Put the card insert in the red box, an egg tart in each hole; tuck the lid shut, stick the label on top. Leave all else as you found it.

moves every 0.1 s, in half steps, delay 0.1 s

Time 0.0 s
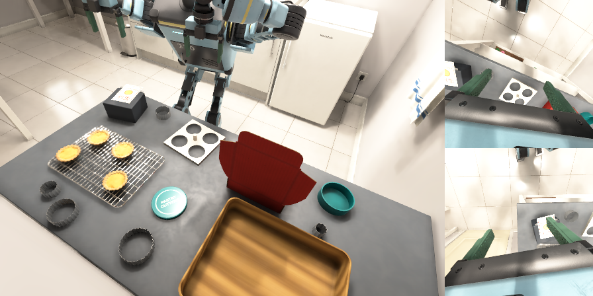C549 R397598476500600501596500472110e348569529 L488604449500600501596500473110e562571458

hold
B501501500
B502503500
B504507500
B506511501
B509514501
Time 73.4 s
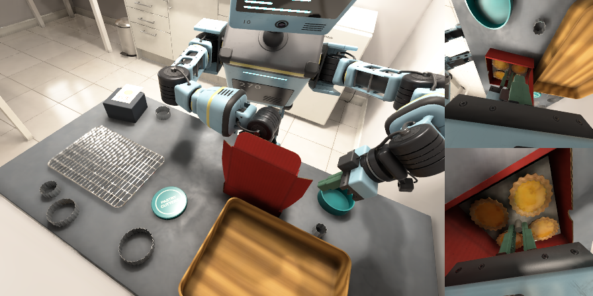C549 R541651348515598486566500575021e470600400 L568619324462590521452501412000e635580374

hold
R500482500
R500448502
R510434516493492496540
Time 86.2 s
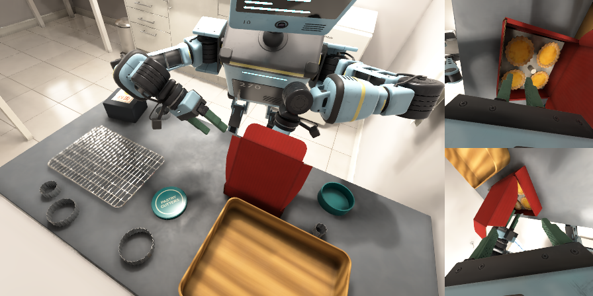C549 R503614365575565487452567557092e424609431 L544640358480595475455469416026e632582372

L488528476
L494512491
L498504499498500500500
hold
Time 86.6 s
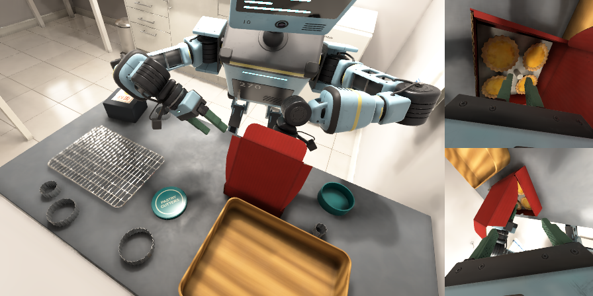C549 R503614365575565487452567557092e424609431 L541645351475591468458460418026e632586371

hold
hold
L494520491
L488534484500500500497
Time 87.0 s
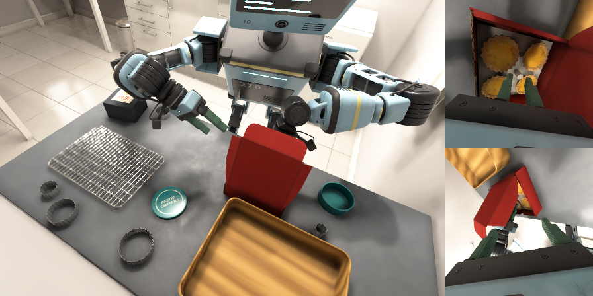C549 R503614365575565487452567557092e424609431 L541646351475591467458459419026e632586371

L491528488
L497508495500500500497
hold
L500500500500500500497
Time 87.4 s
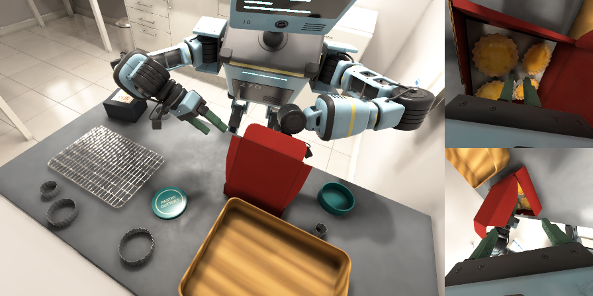C549 R503614365575565487452567557092e424609431 L539651348475591467458460419020e630589370

hold
L500500500500500500497
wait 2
L499500496
L499500494500502500500
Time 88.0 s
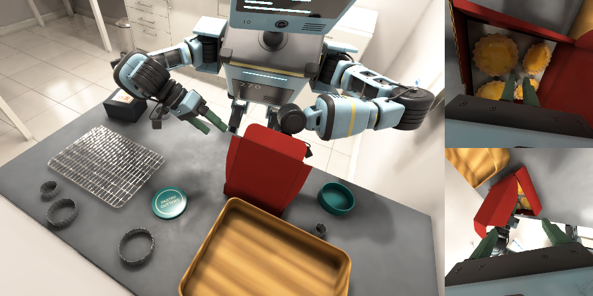C549 R503614365575565487452567557092e424609431 L539650348475591467458460419017e630589370

hold
hold
hold
L501500498
hold
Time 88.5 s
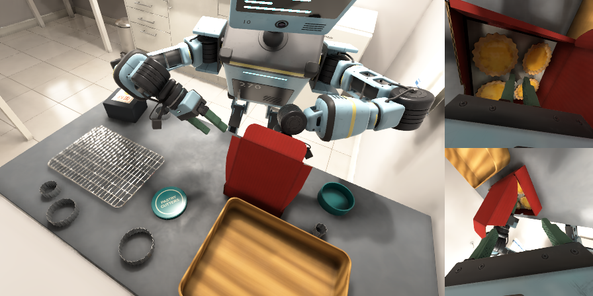C549 R503614365575565487452567557092e424609431 L539650348475591468457460419017e630589370

hold
L502500500
hold
L500500500500502500500
L500500500
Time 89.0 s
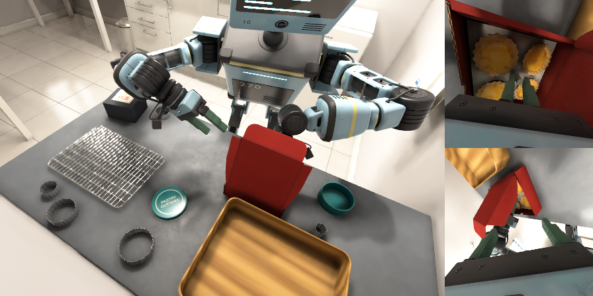C549 R503614365575565487452567557092e424609431 L540650348475591468457460419017e630589370

hold
L500500500500500500509
hold
hold
